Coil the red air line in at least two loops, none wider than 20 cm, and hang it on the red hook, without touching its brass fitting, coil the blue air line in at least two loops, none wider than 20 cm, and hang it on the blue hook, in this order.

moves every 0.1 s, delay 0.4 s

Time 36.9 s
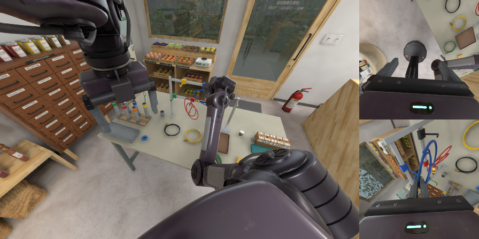C546 R537599403484561577463569438006e525620292 L470558304500600499585500553110e441483224

hold
R503498509
R507497520
R510497527e503490522
R511498528501501499500e505489522
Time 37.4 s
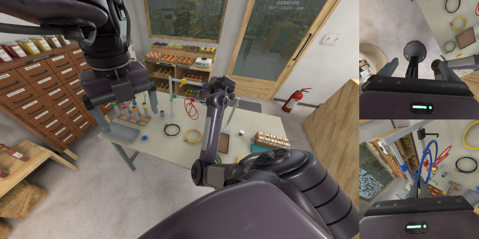C546 R537599403484561577463569438006e525620292 L470558304500600499585500553110e441483224

R510500526e502488520
R508502523e501489516
R506508515e501494509
R503512508e498498503
R501513504e498500499
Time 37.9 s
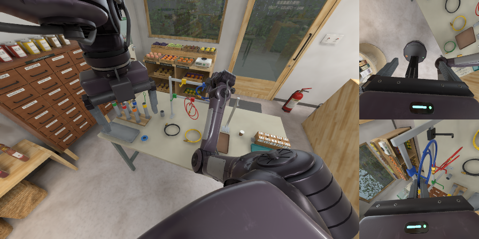C546 R541598416484561578463569438006e525615301 L470558304500600499585500553110e441483224

R501512501
R501507499
hold
hold
hold
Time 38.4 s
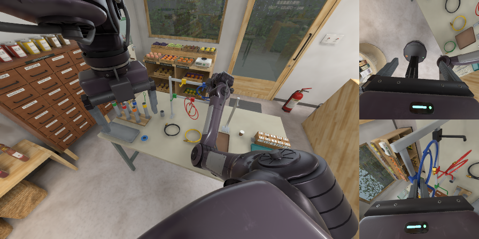C546 R544604423485561578463570438006e525613305 L470558304500600500585500553110e441483223

hold
hold
hold
hold
hold
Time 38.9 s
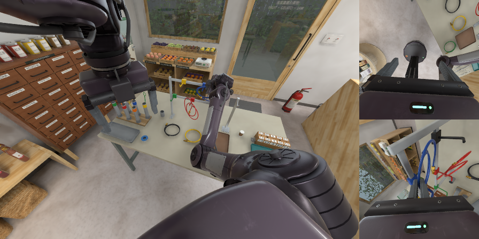C546 R544606424485561578463570438006e524613304 L470558304500600499585500553110e441483224

hold
hold
hold
hold
hold
